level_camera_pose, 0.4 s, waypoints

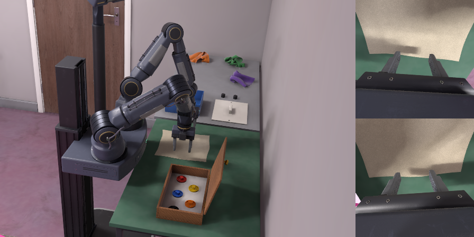R 96 1140 1770, 0 100 0, 99 0 -13, 64. L 125 1138 1986, 0 100 0, -99 0 13, 64. Base. Camera 1968, 3 48 88, 100 -7 0
R524785692500600500599500487064 L531784747500600500401500513064 B500500500

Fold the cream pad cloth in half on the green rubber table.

R523794692500600500599500487064 L530793747501600500401501512064
